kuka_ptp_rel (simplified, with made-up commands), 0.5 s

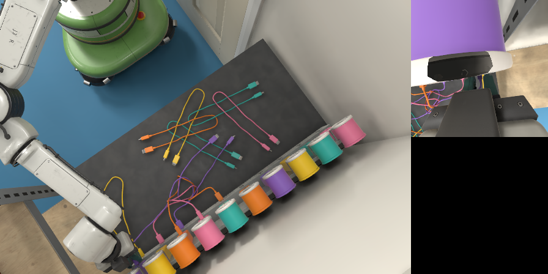R joints 67 85 -102 80 78 -50 19, 956 -343 138, 48 -1 -88, 0 -100 0, 21. Torso joints 439. Base. Camera 876 -49 1124, -8 6 -100, 58 81 0

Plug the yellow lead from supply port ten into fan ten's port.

PTP_REL {A1 2.76, A2 1.24, A3 0.37, A4 4.58, A5 -1.98, A6 -0.72, A7 3.41}
GRIP(27.9)
